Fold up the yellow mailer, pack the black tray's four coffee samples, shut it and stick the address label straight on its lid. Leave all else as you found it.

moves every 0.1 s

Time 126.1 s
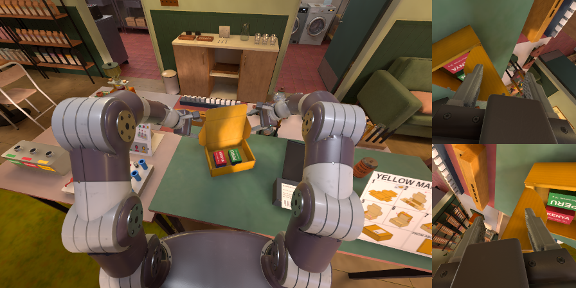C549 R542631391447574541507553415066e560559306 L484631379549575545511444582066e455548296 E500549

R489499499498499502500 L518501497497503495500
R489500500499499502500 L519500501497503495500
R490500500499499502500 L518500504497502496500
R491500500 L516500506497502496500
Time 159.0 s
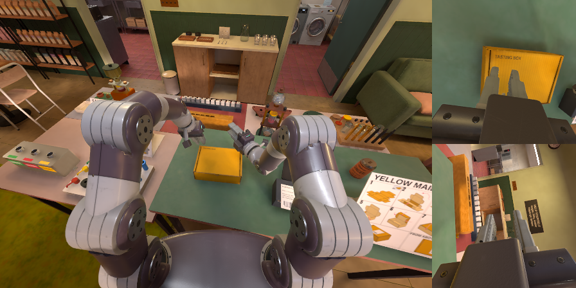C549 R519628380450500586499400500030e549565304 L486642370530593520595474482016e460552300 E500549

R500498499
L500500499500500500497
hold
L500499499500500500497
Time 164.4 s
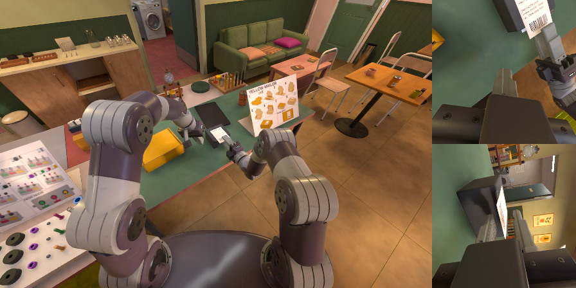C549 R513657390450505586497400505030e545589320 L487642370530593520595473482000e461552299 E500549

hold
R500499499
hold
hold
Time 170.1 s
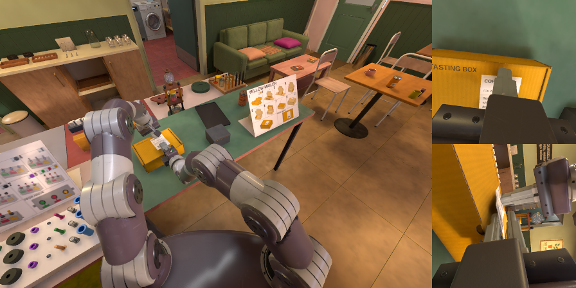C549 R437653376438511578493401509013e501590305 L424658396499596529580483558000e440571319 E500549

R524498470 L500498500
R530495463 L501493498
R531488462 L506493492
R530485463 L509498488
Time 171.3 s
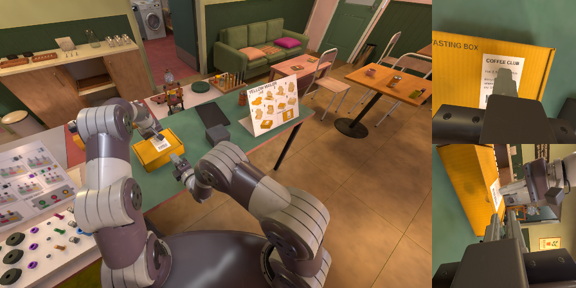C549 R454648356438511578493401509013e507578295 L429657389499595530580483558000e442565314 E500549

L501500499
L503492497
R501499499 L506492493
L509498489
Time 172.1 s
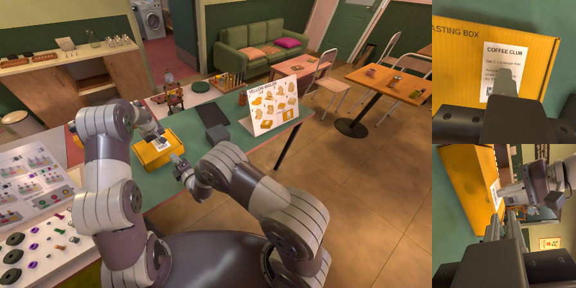C549 R454649355438511578493401509013e507578295 L432658386499595530580483558000e444563312 E500549

L506492492
L510498488
L507506491
L503508497
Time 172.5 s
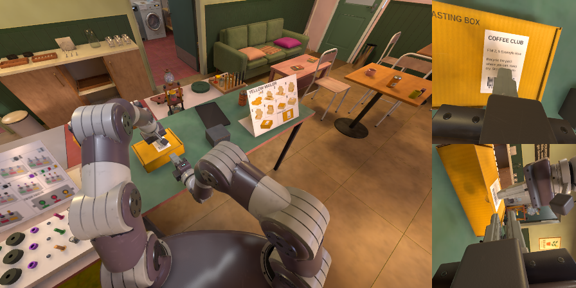C549 R454648355438511578493401509013e507578295 L434658382499595530580483558000e445561310 E500549

L501500499
L503492497
L506492493
L509498489
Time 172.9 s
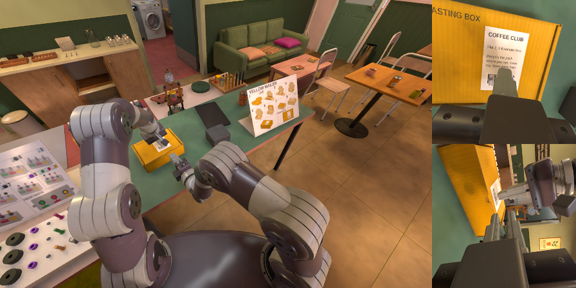C549 R454649355438511578493401509013e507578295 L435656381499595530580483558000e446560308 E500549

L507506492
L502508498
L500496500
L501485499
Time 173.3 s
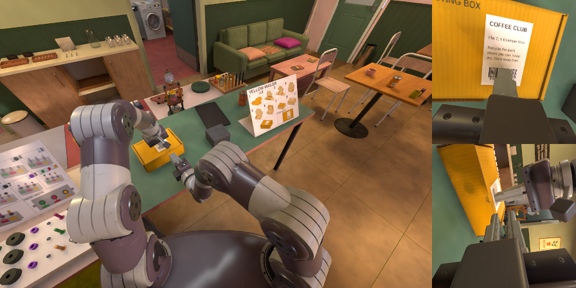C549 R454649355438511578493401509013e507578295 L437658379499596530580483558000e447559308 E500549

L501486499
hold
L500498499
hold
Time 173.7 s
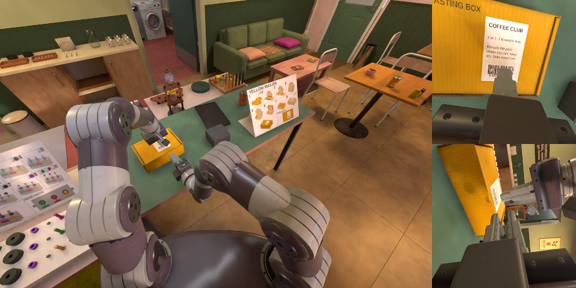C549 R454648355438511578493401509013e507578295 L437654379499595530580483558000e447558306 E500549

R502498498500500500540 L498497499500500500540
R509492490500500500540 L480491498501501499540
R514488483500500500540 L461484496503501497540
R510491487500500500540 L453480494503501497520
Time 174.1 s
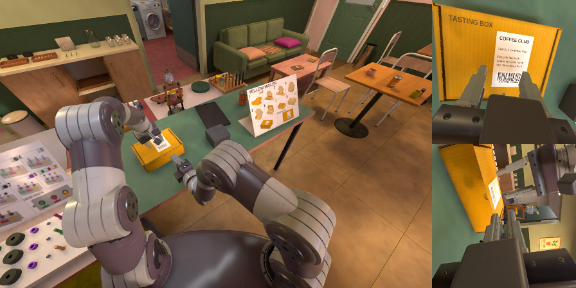C549 R457646351438512578493401509013e509574293 L427651378502595531580480557058e442557304 E500549

R504496495501500500540 L452480495503501497500
R501499499501500500533 L453481496503501497500
L456483496503501498500
L474489497
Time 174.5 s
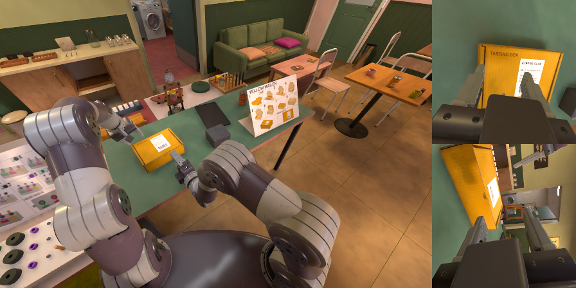C549 R458645351438511578493401509060e509574292 L407643377507593535580473554060e432557302 E500549

L493495499
L501498499500500500500
hold
hold
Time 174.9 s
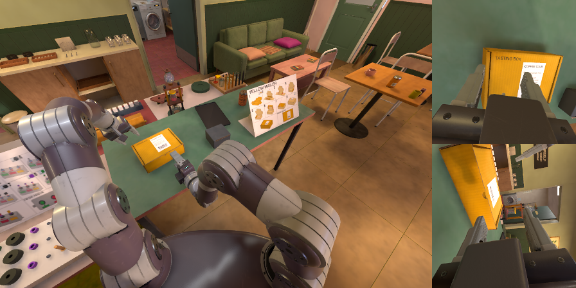C549 R458645351438511578493401509060e509574292 L404642377507593536580473554060e431558301 E500549

hold
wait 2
L502499500
hold
hold
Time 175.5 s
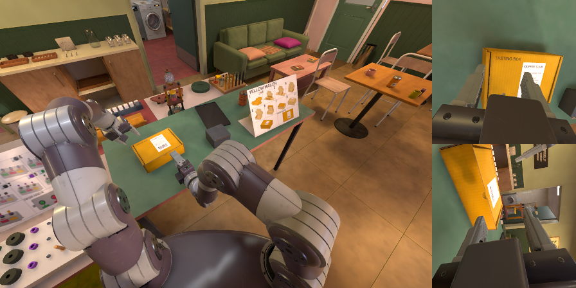C549 R458645351438511578493401509060e509574292 L405642377507593536580473554060e431558302 E500549

hold
hold
hold
hold
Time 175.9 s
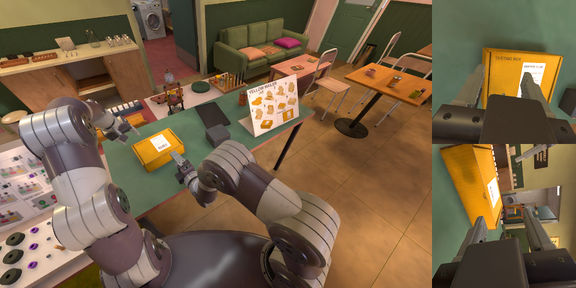C549 R458645351438511578493401509060e509574292 L405642377507593536580473554060e431558302 E500549

hold
hold
hold
hold
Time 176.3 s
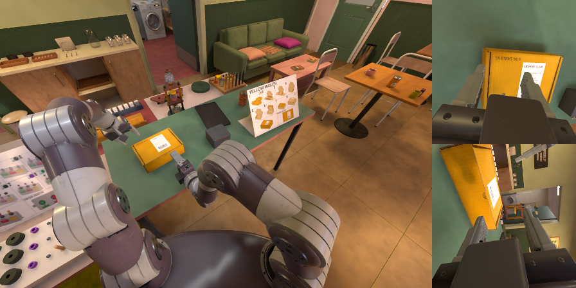C549 R458645351438511578493401509060e509574292 L405642377507593536580473554060e431558302 E500549

done
